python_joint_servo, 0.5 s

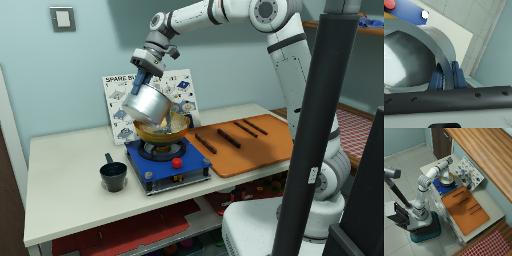R joints -39 21 85 34 78 -14, 406 434 311, -36 41 -84, -59 60 54, 15. Torso joints 435. Base. Camera -451 436 585, 89 -18 -42, -19 -98 3
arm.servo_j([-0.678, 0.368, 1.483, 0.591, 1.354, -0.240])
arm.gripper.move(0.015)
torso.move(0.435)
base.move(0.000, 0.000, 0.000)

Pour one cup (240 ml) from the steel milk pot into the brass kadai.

arm.servo_j([-0.641, 0.374, 1.487, 0.646, 1.380, -0.287])
arm.gripper.move(0.000)
